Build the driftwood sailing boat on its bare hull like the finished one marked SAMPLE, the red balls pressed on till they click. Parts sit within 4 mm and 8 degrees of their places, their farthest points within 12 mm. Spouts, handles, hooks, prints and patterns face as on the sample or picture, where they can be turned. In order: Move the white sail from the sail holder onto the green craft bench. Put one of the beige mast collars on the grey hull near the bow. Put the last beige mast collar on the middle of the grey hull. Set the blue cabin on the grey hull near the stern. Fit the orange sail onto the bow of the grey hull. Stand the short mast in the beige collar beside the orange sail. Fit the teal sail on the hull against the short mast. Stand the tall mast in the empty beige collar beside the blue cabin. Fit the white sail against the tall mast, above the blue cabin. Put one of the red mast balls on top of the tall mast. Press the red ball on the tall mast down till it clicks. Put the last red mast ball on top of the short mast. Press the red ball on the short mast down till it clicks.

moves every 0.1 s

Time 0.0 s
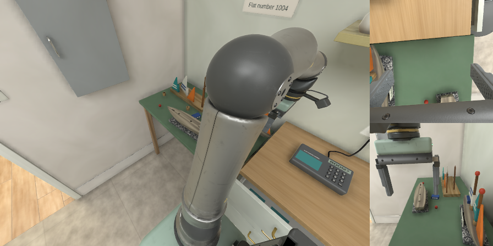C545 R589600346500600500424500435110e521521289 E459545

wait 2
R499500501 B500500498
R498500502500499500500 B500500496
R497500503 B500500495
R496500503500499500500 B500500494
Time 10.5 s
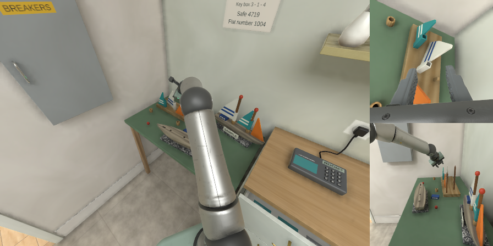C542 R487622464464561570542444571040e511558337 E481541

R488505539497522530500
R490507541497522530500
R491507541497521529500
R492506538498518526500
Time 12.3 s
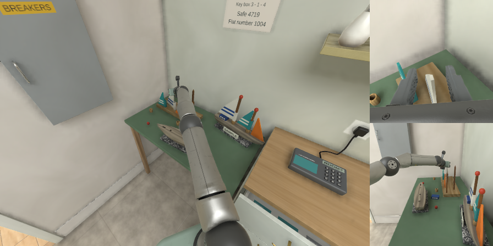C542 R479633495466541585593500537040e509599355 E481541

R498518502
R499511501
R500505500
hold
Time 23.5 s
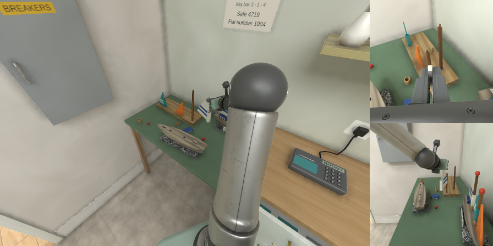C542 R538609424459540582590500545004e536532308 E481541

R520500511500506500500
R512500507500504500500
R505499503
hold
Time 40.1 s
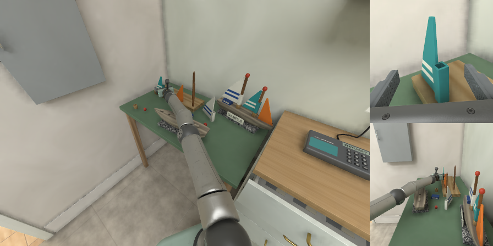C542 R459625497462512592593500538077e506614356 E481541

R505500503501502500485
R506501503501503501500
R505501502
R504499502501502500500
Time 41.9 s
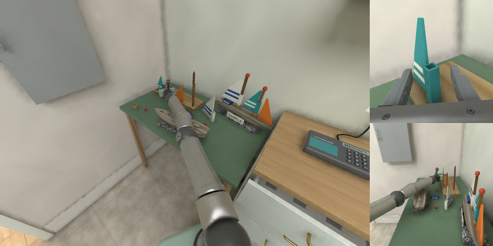C542 R462625498467510594594500534050e505617356 E481541

hold
R500500500500500500497
hold
R500500500500500500497
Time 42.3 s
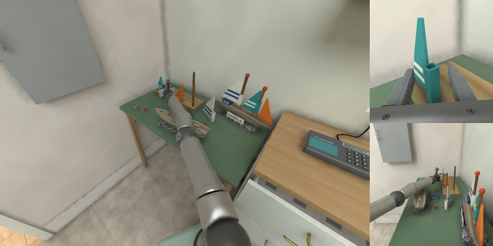C542 R462625498467510594594500534044e505617356 E481541

hold
R500500500500500500497
hold
R500500500500500500497
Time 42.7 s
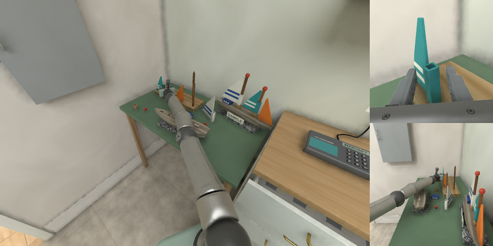C542 R462625498467510594594500534038e505617356 E481541

hold
R500500500500500500497
hold
R500500500500500500497
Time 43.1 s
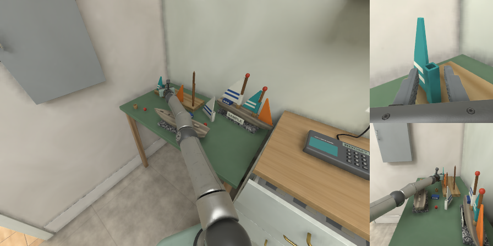C542 R462625498467510594594500534032e505617356 E481541

hold
R500500500500500500497
hold
R500500500500500500497
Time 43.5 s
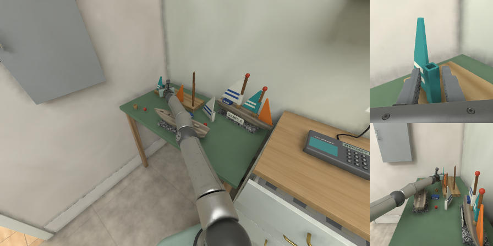C542 R462625498467510594594500534026e505617356 E481541

hold
R500500500500500500497
hold
R500500500500500500497
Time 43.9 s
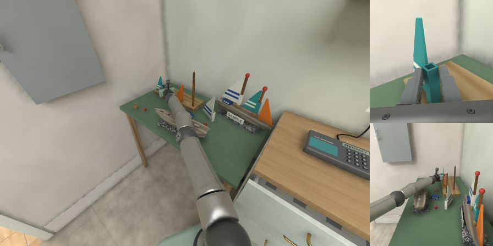C542 R462625498467510594594500533022e505617356 E481541

hold
R499500500500500500497
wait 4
R498500499500499499496
R497500499501499497509
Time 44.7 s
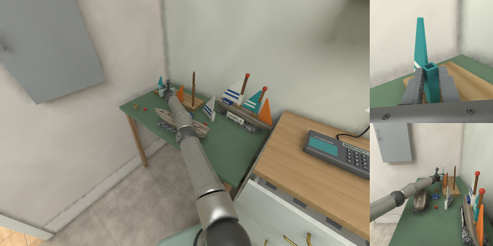C542 R462625498467510594594499534021e505617356 E481541

R497500499501499497500
R497501499501499497500
R497501499
hold
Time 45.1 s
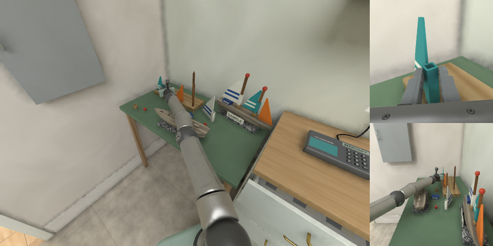C542 R462625498467510594594495534022e505617356 E481541

hold
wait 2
R497501499500500500509
hold
R497501499500499500509
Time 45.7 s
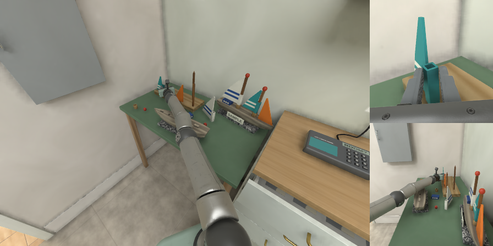C542 R462625498467510594594495534022e504618356 E481541

hold
hold
hold
hold
R498501499499500500510
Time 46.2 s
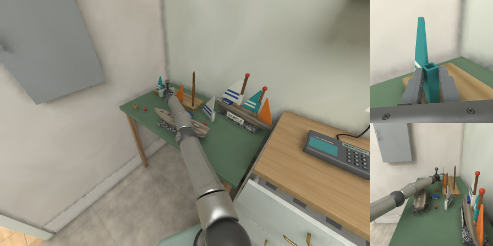C542 R461625498467510594594495534032e505618356 E481541

R499501500499500500505
hold
hold
hold
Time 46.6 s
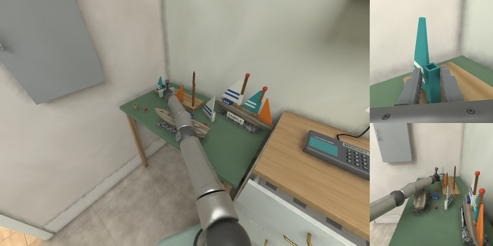C542 R461625498467511594594495534027e505617356 E481541

R500500500500500500497
hold
R500500500500500500497
hold
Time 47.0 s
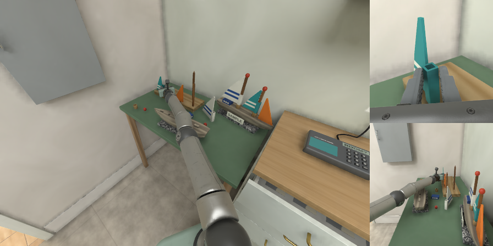C542 R462625498467511594594495534022e505617356 E481541

R500500500500500500497
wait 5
R500501500
hold
R501501500
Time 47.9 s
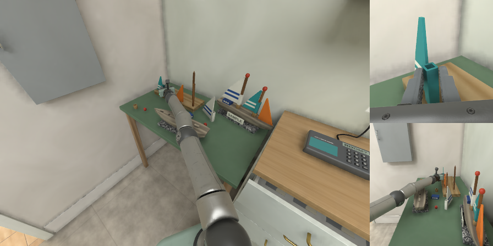C542 R462625498467510594594495534021e505617356 E481541

Re503499501
Re503499501
Re503499501
Re502499501
Re502499501
Re502499501
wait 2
R500498500
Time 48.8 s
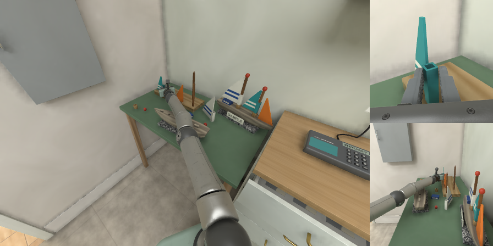C542 R462625498467511594594495534021e505617356 E481541

R500496500
R500493500501500501500
R500489500501500502500
R500489500501500502500
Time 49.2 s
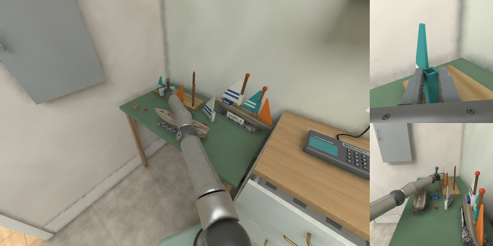C542 R462623498466510594594497534021e505616356 E481541

R500491500
R499495500
R500498500
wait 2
R500500500500500501507
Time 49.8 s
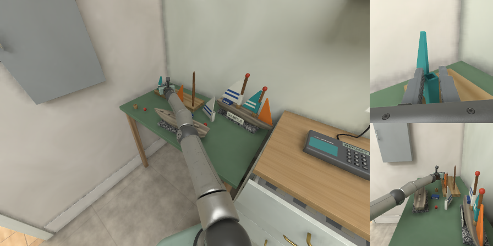C542 R462621498466509594594497534021e506614356 E481541

hold
hold
hold
R500501500
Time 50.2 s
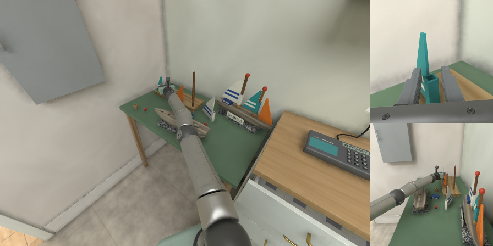C542 R462621498466509594594498534028e506615356 E481541

R500504500
R500507500
R500508500500499500500
R500508499
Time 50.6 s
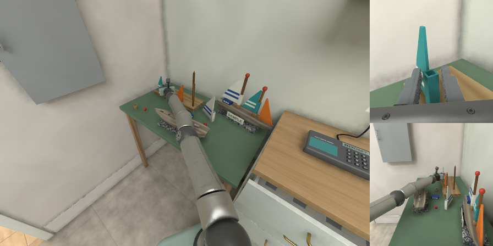C542 R462623498466509594594498535028e505617356 E481541

hold
Re504499501
R500501500e506499502
Re507499502
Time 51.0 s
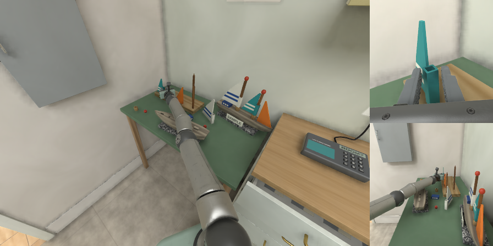C542 R462629498465509593594498535028e504621355 E481541

Re507498502
Re507498502
R500500500
hold
R500500500500499500495
hold
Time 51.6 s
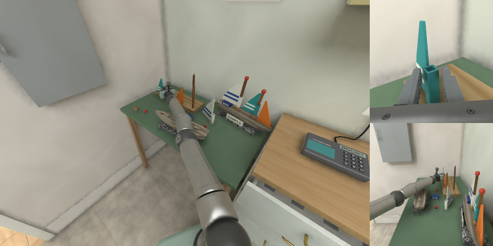C542 R462629498465509593593498535026e505621356 E481541

hold
R500500500500500500495
hold
R500500500500500500495
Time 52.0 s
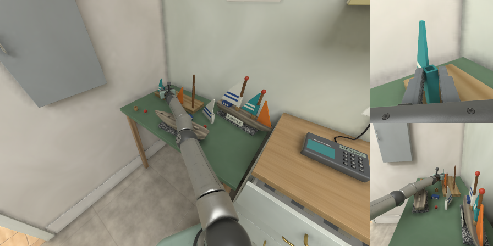C542 R462628498465509593593498536020e505621356 E481541

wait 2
R499499500
R499496500e499495500
R500494500
R500494500
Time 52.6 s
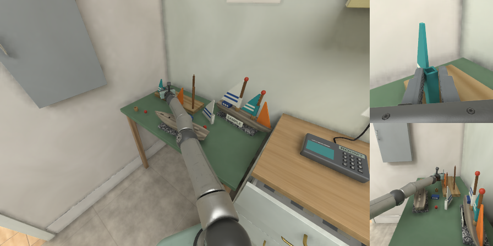C541 R462629498465509593593498536020e505620356 E481541

hold
hold
hold
R500500500
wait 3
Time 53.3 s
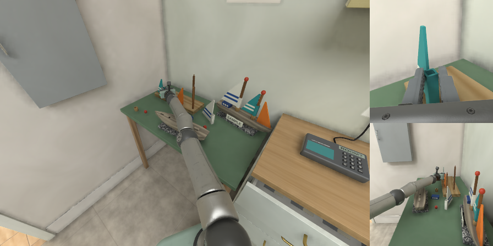C541 R462628498464509593593498536020e505620356 E481541

R500500500500500500540
R500500500500500500540
R500501500500500500536
hold
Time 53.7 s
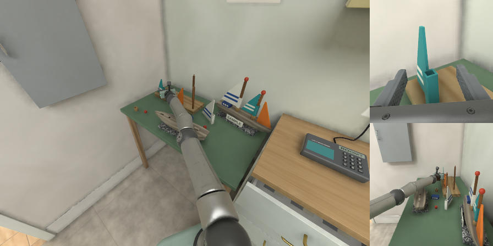C542 R462628498464509593593498536070e506620356 E481541

hold
R500500500500501500500
hold
hold
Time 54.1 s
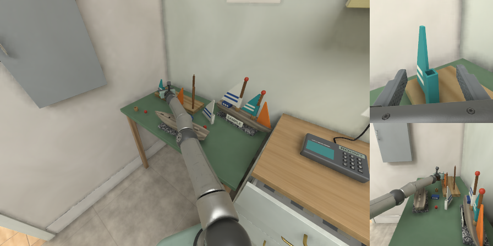C542 R462628498465509593594498535070e505620356 E481541

hold
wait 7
R500509499499500500500e500504500
R498506497e526493506
R493495494500498501500
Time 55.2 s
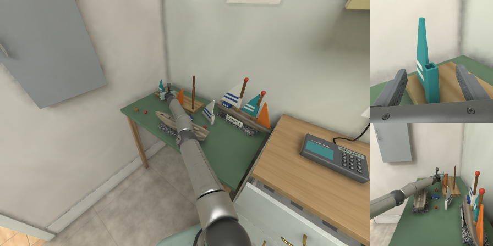C542 R462632498464510593593499536070e505622355 E481541

R489489489501497501500e549486510
R490493487501497501500e555492511
R488499486500497501500e560495512
R481474484503496502500
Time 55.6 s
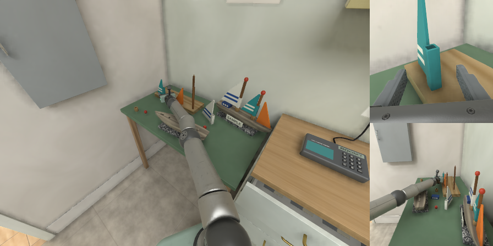C541 R461638497463515592593501538070e508621357 E481541

R478458485507496503500
R499501500500500500500
Re502500499
hold
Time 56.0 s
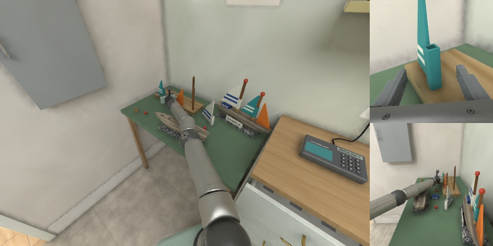C541 R462639497463515592593501537070e509621357 E481541

R499502500
hold
R501504501
R503502502e491502498
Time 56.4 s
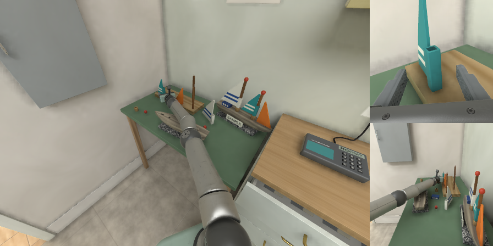C541 R462637497463515592593501538070e510620357 E481541

R503497502e488501498
R501486502e489503497
Re494501499
hold
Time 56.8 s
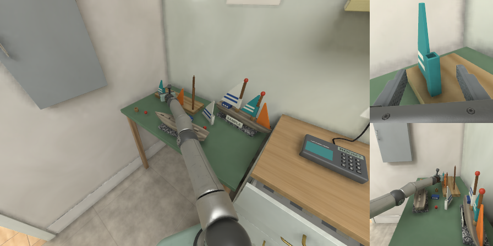C542 R462636497463515591593500538070e506622356 E481541

hold
hold
hold
R500500500
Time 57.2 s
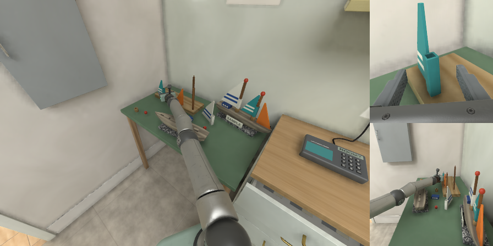C542 R462636497463515592593500538070e506622356 E481541

hold
hold
hold
R500498500
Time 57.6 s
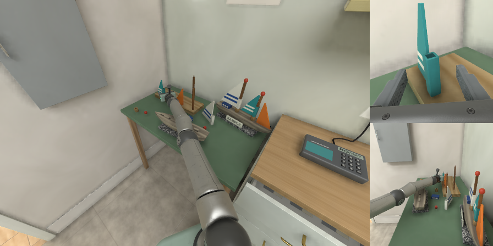C542 R462636497463515592593500538070e506622356 E481541

R500494500e500494500
R500489500e500488500
R500483500e500483500
R500479500e501479500
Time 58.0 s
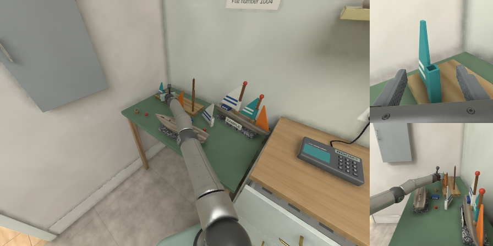C542 R462636497463515592593500538070e506621356 E481541

R500476500e501475500
R501478500e501477500
R500478500e500478500
R500479499e500479500
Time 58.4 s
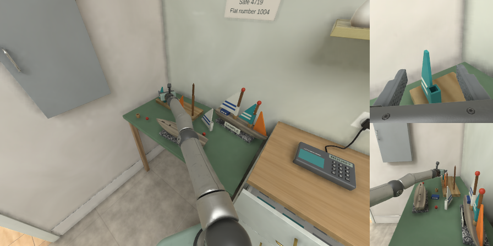C542 R462635497463515592593500538070e506621356 E481541

R500480499e500480500
R500479500e500478500
R500478500e500478500
R500479500e500479500
